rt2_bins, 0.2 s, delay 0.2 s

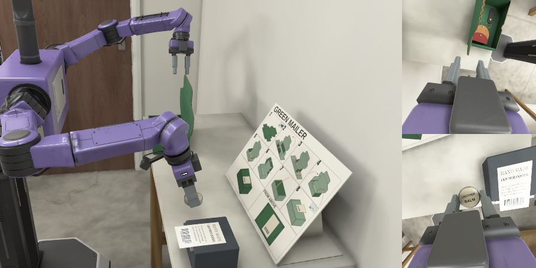R 532 -496 990, 31 1 -95, 3 -100 0, 50. L 580 185 1113, -2 -38 -93, -100 -8 5, 40. Base. Camera 383 -1321 1606, 17 87 -46, 98 -17 6

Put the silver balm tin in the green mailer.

0 128 157 129 128 128 128 126 128 128 128 128 128 128 147 128 128 128
